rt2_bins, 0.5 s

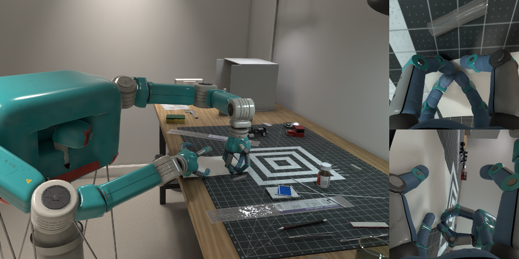R 391 291 809, -10 98 -18, 69 19 70, 85, tips 0 -49 124, 49 0 123, 0 49 123, -51 0 123. L 497 357 770, -4 3 -100, -6 -100 -3, 15, tips 0 19 117, 9 0 115, 0 -9 115, -9 0 115. Camera 923 -551 1228, -52 80 -31, 83 55 3

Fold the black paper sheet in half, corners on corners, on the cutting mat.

0 128 128 128 128 128 128 82 128 128 128 128 128 128 128 128 128 128 128 128 128 128 134 128 128 128 120 128 149 132 147 128 132 128 112 131 112 128 131
